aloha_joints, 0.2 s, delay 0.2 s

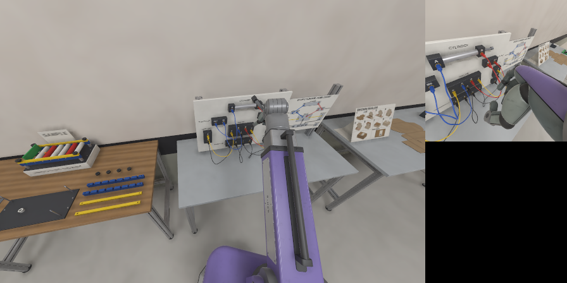R joints -8 115 40 -9 -72 52, 666 85 478, 25 37 -90, 81 -59 -2, 12, tips 18 26 104, 17 70 106, 6 36 87, -9 32 78, -18 32 70. Torso joints 696. Base. Camera 36 189 920, 70 15 -70, 21 -98 0
[-0.136, 2.002, 0.040, -0.156, -1.262, 0.915, 0.12, 0.018, 0.026, 0.104, 0.017, 0.070, 0.106, 0.006, 0.036, 0.087, -0.009, 0.032, 0.078, -0.018, 0.032, 0.070, 0.696, 0.000, 0.000, 0.000]

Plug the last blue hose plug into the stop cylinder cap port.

[-0.070, 2.024, 0.017, -0.056, -1.243, 0.777, 0.12, 0.018, 0.026, 0.104, 0.017, 0.070, 0.106, 0.006, 0.036, 0.086, -0.009, 0.031, 0.077, -0.018, 0.033, 0.070, 0.696, 0.000, 0.000, 0.000]
